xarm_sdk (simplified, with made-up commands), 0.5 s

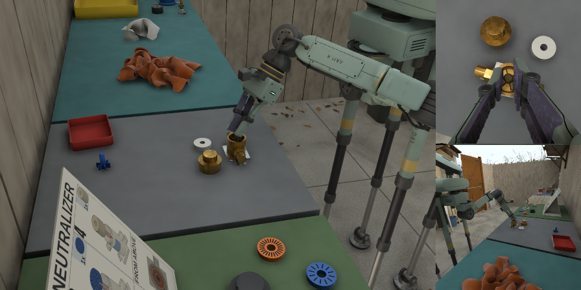R 654 14 929, 55 2 -83, 3 -100 0, 13. Base. Camera 1134 805 1484, -39 -74 -55, -89 46 2
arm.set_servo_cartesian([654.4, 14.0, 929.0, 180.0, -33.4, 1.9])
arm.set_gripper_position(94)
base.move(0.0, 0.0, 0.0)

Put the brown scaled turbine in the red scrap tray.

arm.set_servo_cartesian([654.4, 14.1, 950.0, 180.0, -33.3, 1.9])
arm.set_gripper_position(68)
base.move(-0.1, 0.0, 0.0)
